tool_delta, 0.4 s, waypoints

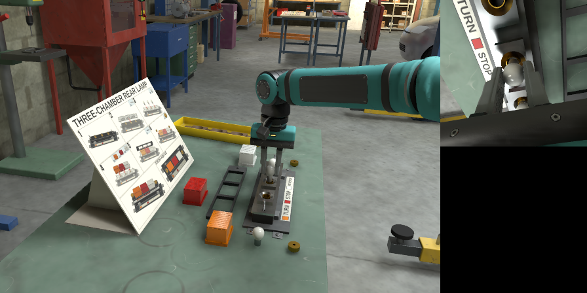R 146 461 944, 0 100 0, -98 0 21, 24. Camera 546, 1 39 92, 100 -3 0

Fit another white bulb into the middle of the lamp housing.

R499500522500500500494
